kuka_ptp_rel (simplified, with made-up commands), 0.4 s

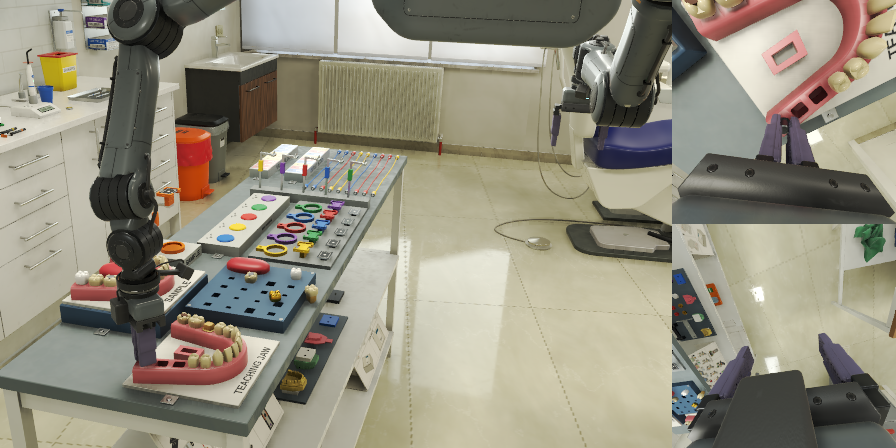R joints 32 -2 -3 69 2 -101 2, 605 -213 304, 0 0 -100, 0 -100 0, 94. L joints -13 66 -106 76 28 -11 -130, -141 515 48, 0 0 -100, -67 -75 0, 12. Torso joints 786. Base. Camera -1032 -28 690, 91 22 -37, 24 -97 3

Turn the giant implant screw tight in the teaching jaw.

R: PTP_REL {A1 -0.05, A2 0.01, A3 0.00, A4 0.06, A5 0.00, A6 -0.03, A7 0.00}
L: PTP_REL {A1 -0.07, A2 -0.02, A3 0.05, A4 -0.02, A5 0.01, A6 0.01, A7 0.09}
L: GRIP(22.5)
